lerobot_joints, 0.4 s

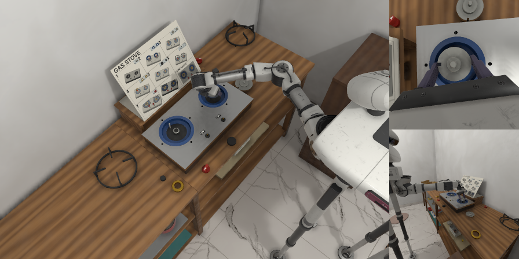R joints 28 96 -99 80 73 -101 -55, 853 7 919, 12 -50 -85, -97 -26 1, 75. Torso joints 640. Base. Camera 89 754 2263, 42 -33 -85, -69 -72 -6
{"j1.pos": 27.8, "j2.pos": 96.1, "j3.pos": -98.9, "j4.pos": 79.8, "j5.pos": 72.6, "j6.pos": -101.4, "j7.pos": -55.1, "grip.pos": 68, "t1.pos": 640.2, "forward.pos": 0.0, "left.pos": 0.0, "turn_left.pos": 0.0}

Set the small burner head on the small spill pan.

{"j1.pos": 28.6, "j2.pos": 95.6, "j3.pos": -98.7, "j4.pos": 81.4, "j5.pos": 72.1, "j6.pos": -100.6, "j7.pos": -54.0, "grip.pos": 60, "t1.pos": 640.2, "forward.pos": 0.0, "left.pos": 0.0, "turn_left.pos": 0.0}
